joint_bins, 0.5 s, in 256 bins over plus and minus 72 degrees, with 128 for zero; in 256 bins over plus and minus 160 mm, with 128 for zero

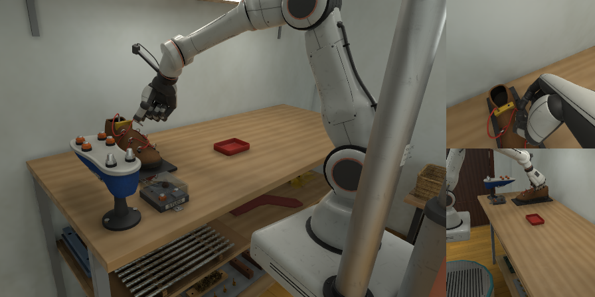R joints -18 20 94 -16 39 62, 722 249 125, 9 56 -83, 78 -56 -29, 0, tips 25 54 155, 27 76 156, 10 63 92, -14 59 82, -30 58 75. Torso joints 390. Base. Camera -253 597 445, 75 -55 -37, -58 -82 4

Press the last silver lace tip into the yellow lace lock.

112 137 114 78 165 185 0 128 128 128 128 128 128 128 128 128 128 128 128 128 128 128 128 128 128 128
